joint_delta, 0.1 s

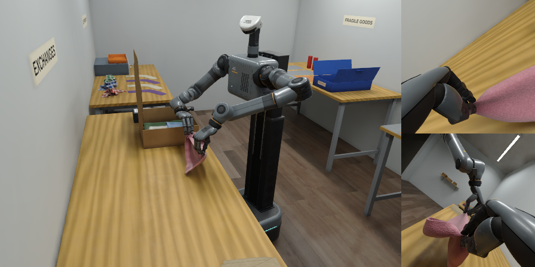R joints 29 35 -41 110 85 -41 -39, 503 81 184, 8 56 -83, 13 82 56, 0, tips 16 34 123, 24 49 124, 6 49 125, -13 48 121. L joints 48 92 -70 123 47 -41 61, 558 300 183, 0 0 -100, -99 10 0, 0, tips 17 -34 123, 24 -50 125, 6 -49 125, -13 -48 121. Torso joints 718. Base. Camera 1207 1431 860, -45 -79 -41, -87 49 1

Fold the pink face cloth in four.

R471471529474590504386500t505532485i498479489m500489494r500500500 L495519499500515524476500t504468485i498522489m500511494r500499500 B500500500
